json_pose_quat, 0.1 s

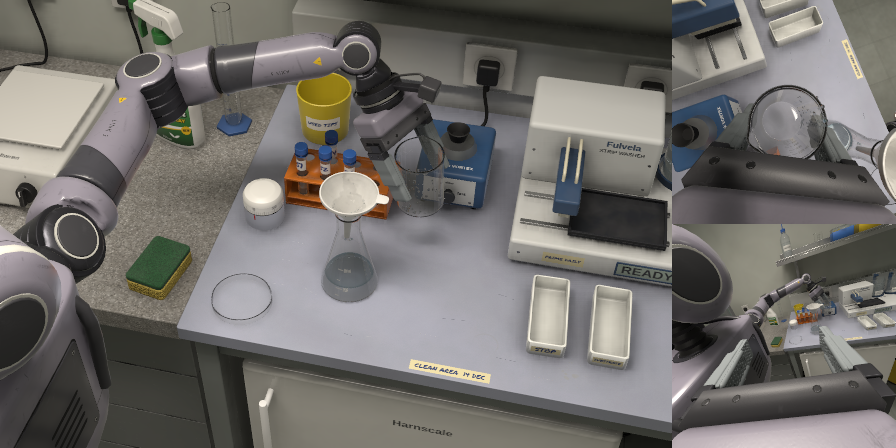R 295 -68 355, -17 98 -10, 98 16 -9, 94. L 430 592 137, 48 -20 -85, -49 -87 -8, 74. Camera 580 -441 1102, -18 68 -71, 97 24 -2
{"right": {"position": [0.295, -0.068, 0.355], "rotation": [0.531, -0.504, -0.546, -0.408], "gripper": 0.094}, "left": {"position": [0.430, 0.592, 0.137], "rotation": [0.033, 0.928, -0.255, 0.269], "gripper": 0.074}}

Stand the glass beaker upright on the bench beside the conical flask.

{"left": {"position": [0.447, 0.582, 0.094], "rotation": [0.068, 0.923, -0.253, 0.283], "gripper": 0.068}}
